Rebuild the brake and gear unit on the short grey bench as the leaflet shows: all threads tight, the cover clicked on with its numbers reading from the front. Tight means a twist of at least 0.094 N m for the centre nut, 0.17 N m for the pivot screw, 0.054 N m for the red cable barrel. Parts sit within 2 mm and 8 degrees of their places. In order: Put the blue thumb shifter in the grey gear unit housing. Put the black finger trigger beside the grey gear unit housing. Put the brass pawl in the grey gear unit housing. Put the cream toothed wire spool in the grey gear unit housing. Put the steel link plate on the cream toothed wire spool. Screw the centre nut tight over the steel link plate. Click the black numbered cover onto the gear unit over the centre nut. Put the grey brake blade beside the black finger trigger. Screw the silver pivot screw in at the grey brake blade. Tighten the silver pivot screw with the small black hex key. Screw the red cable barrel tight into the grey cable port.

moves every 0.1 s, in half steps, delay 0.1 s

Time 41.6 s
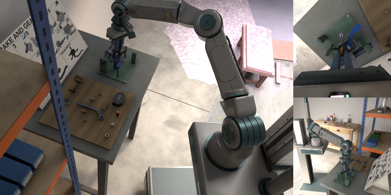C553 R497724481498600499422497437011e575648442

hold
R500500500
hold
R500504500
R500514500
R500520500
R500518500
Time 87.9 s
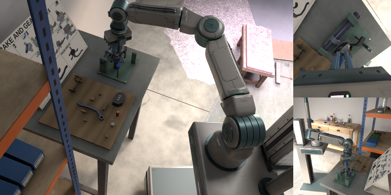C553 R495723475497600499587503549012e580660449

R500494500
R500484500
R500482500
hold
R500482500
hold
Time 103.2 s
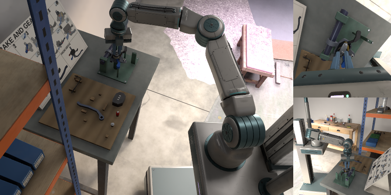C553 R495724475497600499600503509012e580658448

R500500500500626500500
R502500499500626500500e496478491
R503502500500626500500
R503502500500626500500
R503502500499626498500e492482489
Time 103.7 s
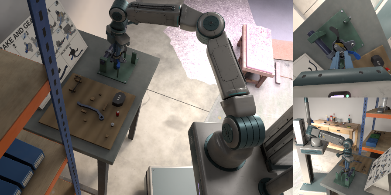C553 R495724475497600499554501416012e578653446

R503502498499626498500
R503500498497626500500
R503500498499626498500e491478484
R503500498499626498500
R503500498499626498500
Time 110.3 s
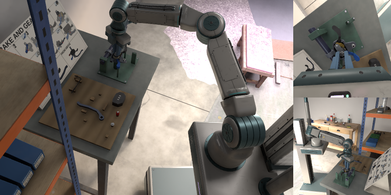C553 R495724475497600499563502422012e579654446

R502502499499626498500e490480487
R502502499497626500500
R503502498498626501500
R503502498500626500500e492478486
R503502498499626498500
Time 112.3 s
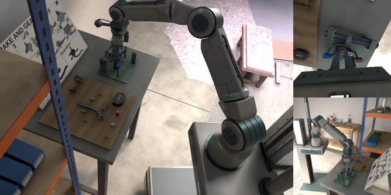C553 R495725474497600499502501600012e566635430

R502500499499498498509
R502500499500500500500
hold
hold
hold
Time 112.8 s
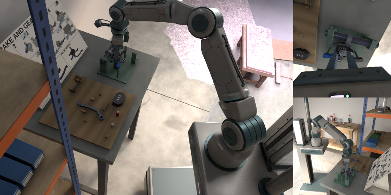C553 R495725474497600499501501600026e566635430

R500500500500500500505
hold
R500498500500492500500
R500498500500450500500
R500496500500406500500e516512518
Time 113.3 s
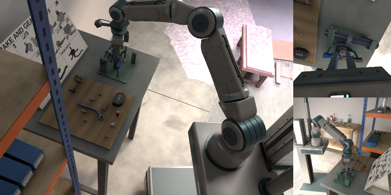C553 R495724474497600499497501600021e566635430

R500496500500380500500
R500496500500376500500
R500498500500374500500e520520523
R500498500500374500500
R500500500500374500500e520524523
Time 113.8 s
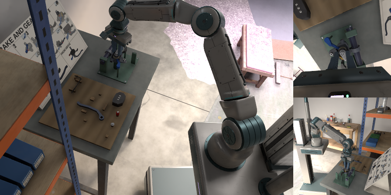C553 R495723474497600499413498549021e570639435

R499500498502374499500
R499502498500374500500e516524521
R500500500500374500500
R500500500500374500500e514524519
R502500499502374499500
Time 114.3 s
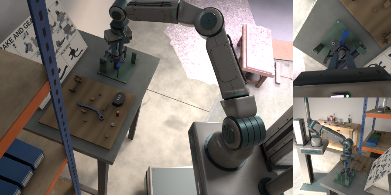C553 R495723475497600499417497445021e574644440

R499502498500374500500e513526518
R500500500500374500500
R500500500500374500500e510528517
R499498498500374500500
R499500498500374500500
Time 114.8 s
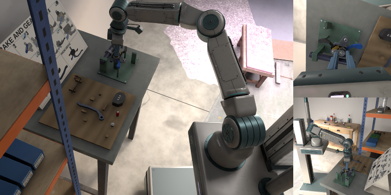C553 R495723474497600499511499401021e577650444

R500500500500374500500e507524512
R500500500502374499500
R500500500502376499500e507526512
R500500500501374502500
R500502500500374500500
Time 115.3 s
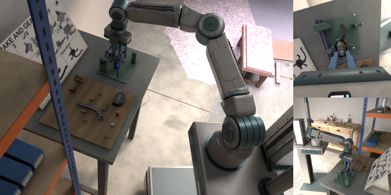C553 R495723474498600499593502463021e579656447

R500504500500374500500e503522508
R496504498500382500500
R500504500500422500500
hold
hold
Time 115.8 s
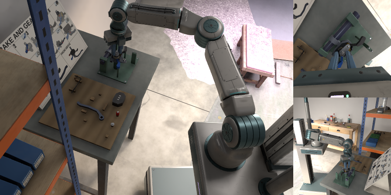C553 R495724475497600499587503549021e580661449

hold
hold
R500500500500500500479
hold
hold
hold
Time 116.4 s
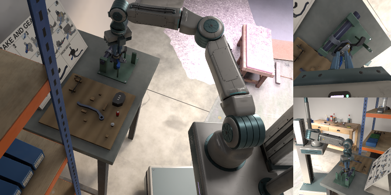C553 R495724475497600499587503549012e580660449

R499502498500526500500e500502500
R499502498500572500500
R500502500500610500500e501486494
R500502500500624500500
R500502500500626500500e497482492
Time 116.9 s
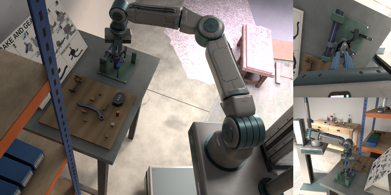C553 R495724475497600499600503498012e580659448

R500502500500626500500
R502502499500626500500e494482492
R502502499500626500500
R502502499498626501500
R502502499498626501500e494480489
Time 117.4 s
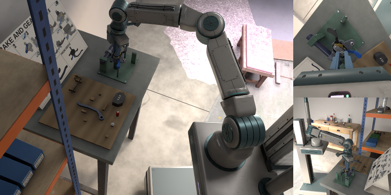C553 R495724475497600499545501411012e578654446

R503502498499626498500
R503502498499626498500
R503502498499626498500e490478487
R503502498497626500500
R503502498497626500500
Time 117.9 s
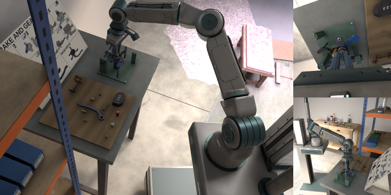C553 R495724475497600500441498419012e576648443

R503502498497626500500e488480484
R503502498499626498500
R503502498499626498500e487482482
R503502498499626498500
R503502498499626498500
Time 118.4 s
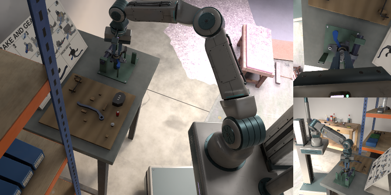C553 R495724475497600499401497515012e573642438

R503502498500626500500e484480479
R503502498500626500500
R503502498499626498500
R503502498499626498500e480484480
R502502499499600498500
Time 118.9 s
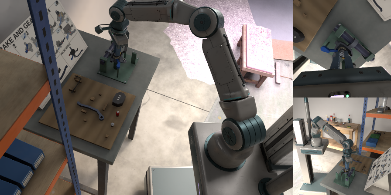C553 R495725474497600499467500595012e568637433

R502502499500554500500
hold
hold
hold
R502500499500498500515
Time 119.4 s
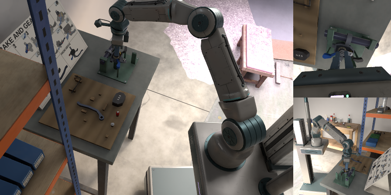C553 R495725474497600499502501600012e566636431

R502500499500498500509
hold
hold
R500498500500474500500
R500496500500428500500
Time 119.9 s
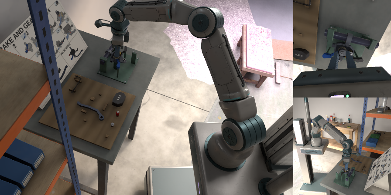C553 R495725474497600499500501600021e567636431

R500496500500390500500e518516521
R500496500500376500500
R500498500500374500500
R500498500502374499500e518520521
R499500498502374499500
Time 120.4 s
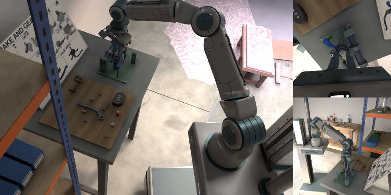C553 R495724474497600499418498558021e570638435

R500502500500374500500
R499500498500374500500e516522521
R500500500500374500500
R500500500500374500500e516526521
R500502500500374500500
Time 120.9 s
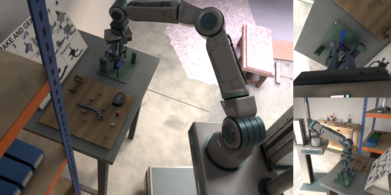C553 R495724474497600499411497454021e574644440

R499500498502374499500e512526519
R500500500502374499500
R500500500500374500500
R500500500500374500500e510524513
R499500498500376500500
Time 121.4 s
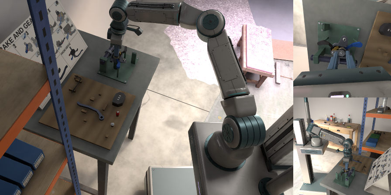C553 R495723474497600499500499400021e577650444

R500500500502376499500e510526513
R500500500502374499500
R500500500500374500500
R500500500500374500500e506524511
R499500498500374500500
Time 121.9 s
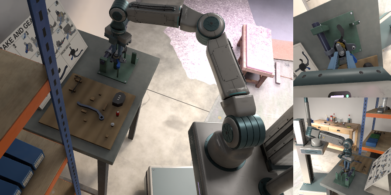C553 R495723474497600499588502453021e579655447

R500504500500374500500e506528511
R500504500500374500500
R500506500500400500500
R499502498500446500500
hold
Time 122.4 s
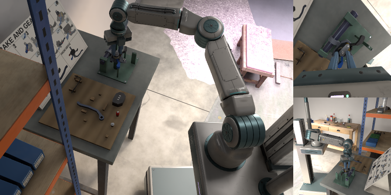C553 R495724475497600499588503547021e580661449

hold
hold
R500500500501500502479
hold
R499500498500500500500
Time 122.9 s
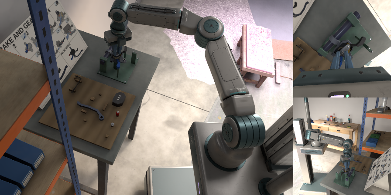C553 R495724475497600499587503549012e580661449

hold
R500500500500526500500e498502501
R500500500500574500500
R500502500500612500500e498486494
R500502500500626500500
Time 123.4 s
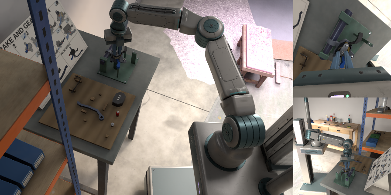C553 R495724475497600499598503519012e580660449

R500502500500626500500e497482492
R500502500500626500500
R502502499500628500500
R502502499500628500500e496480491
R502502499500628500500
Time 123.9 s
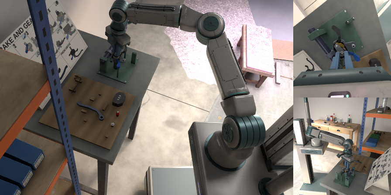C553 R495724475497600499562502421012e579655447

R503502498497626500500
R503502498497628500500e493478488
R503502498497628500500
R503502498499628498500e489480486
R503502498499626498500
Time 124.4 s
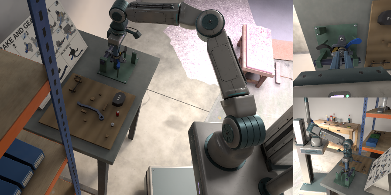C553 R495724475497600499458498409012e577649444

R503502498499626498500e490478483
R503502498497628500500
R503500498497628500500e488480484
R503500498499628498500
R503500498499628498500e486478481
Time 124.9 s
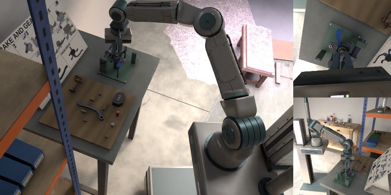C553 R495725475497600499400497497012e574644439

R503500498499628498500
R503500498500626500500e484480479
R503500498500626500500
R503500498500602500500
R503500498499556498500
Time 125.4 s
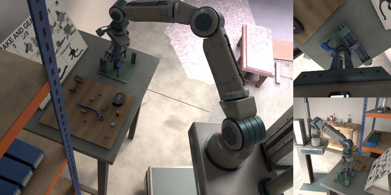C553 R495725474497600499450499587013e569638434

hold
hold
R500500497500502500514
R500500497500502500508
hold
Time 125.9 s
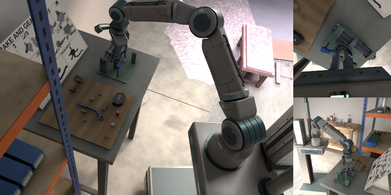C553 R495725474497600499464500593026e568637433

hold
R500498500
R500494500
R500488500
R500482500
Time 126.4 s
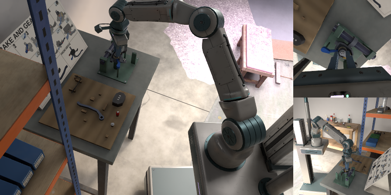C553 R495724474497600499464500593021e568637432

R500476500e508494501
R502466499500496500500
R502462496498488501500
R500476480498458501500
R502498463497428500500
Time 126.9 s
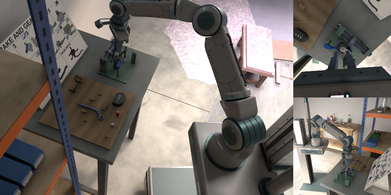C553 R495717474497600499458500591021e570635432

R504514455497410500500e519500508
R505516456497404500500e520506513
R505518456497404500500e518508514
R504518455499404498500e514506512
R504518455499404498500e511508512
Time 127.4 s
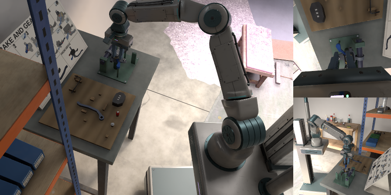C553 R496720463498600497406500535021e574634433

R504516455499404498500e510508510
R504518455496406498500e508510511
R505518454496406498500e508512511
R504518455499404498500e510514513
R504516455499404498500
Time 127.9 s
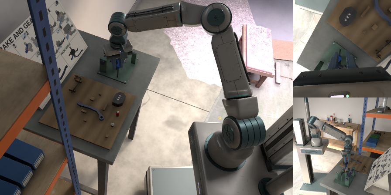C553 R497724451501600497411500454021e577636436

R504516455499404498500
R504518455496406495500e500516510
R503516458491412482500e473530508
R503512460488418464500e437544499
R500512463490424450500
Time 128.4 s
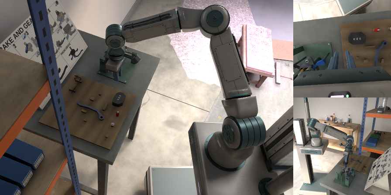C553 R498728441511599498472501404021e576641439

R501510464497426442500
R502510463505426444500
R501510462510422450500e413522450
R503512460514416465500e442506459
R503514460512410476500e468488467
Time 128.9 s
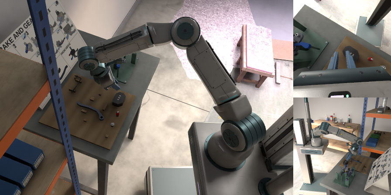C553 R499732431548585520539500408021e553649430

R503514458512406483500e483474470
R503514458512410489500e491472474
R502512463510424493500e498474481
R502508473506444495500e502480486
R501506484505470496500e500490493
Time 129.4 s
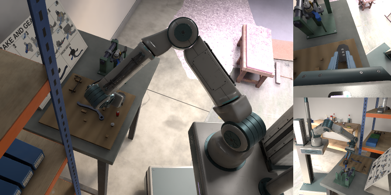C553 R500735421527576559591501458021e548644423

hold
hold
hold
hold
R503506508500500500537
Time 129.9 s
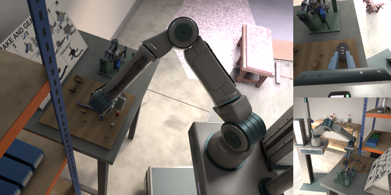C553 R500736420522575562594500466021e548643422

R506514515
R513524528
R514532532498502501500
R512538526
R507536512
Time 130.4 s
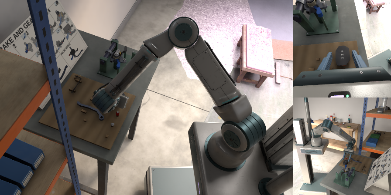C553 R502741425522575562594501465058e549645425

R502524503e496520508
hold
hold
hold
hold
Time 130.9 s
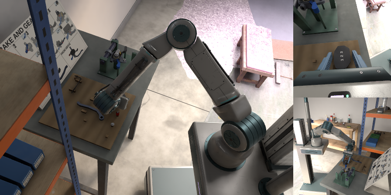C553 R502745426522576562594501465058e549648426

R500500500500500500460
R500500500500500500460
R500500500500500500460
R500500500500500500490
R500492500500500500490
R500478500500500500490
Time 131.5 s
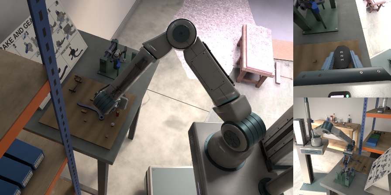C553 R502745426522576562594501465045e549648426

R500466500
R500462500
R502470499
R502484499
hold
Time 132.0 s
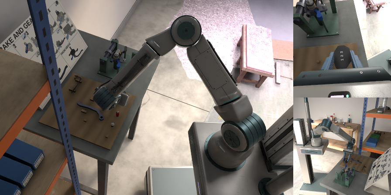C553 R502738426522576562594501465045e551643425

hold
R496486518e510498507
R494468539e523488510
R492448563e537476512
R491436579e543468510
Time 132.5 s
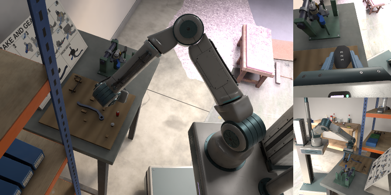C553 R502734431522576562594501465045e555640427

R489428588e544468509
R489426593503500500500e540472507
R488432594e535482506
R487442600e527492510
R486462605e519506516
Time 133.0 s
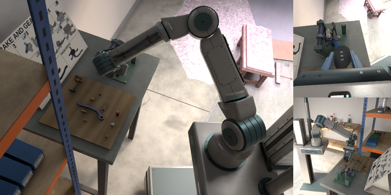C553 R499718451522575562594501465045e564635428

R487482610501500502500e510518520
R487506597e501530522
R489520576e496532521
R494528542
R496524515
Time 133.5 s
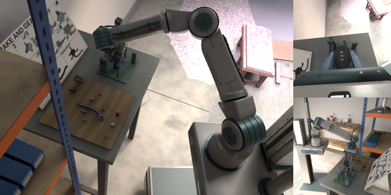C553 R496715477522575562594502465045e565641434

R499514498
hold
hold
hold
R500512500
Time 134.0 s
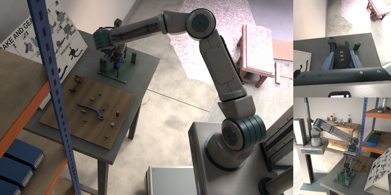C553 R496718478521575563594502465045e565642434

R500524500
R500534500
R500530497
R500522497
R500514500
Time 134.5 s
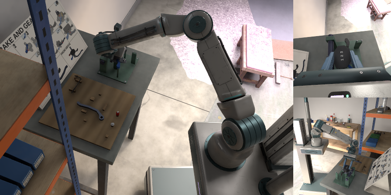C553 R496724478521575563594502465045e563644435

hold
R500502500
hold
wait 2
R500506500
R500512500e499510506
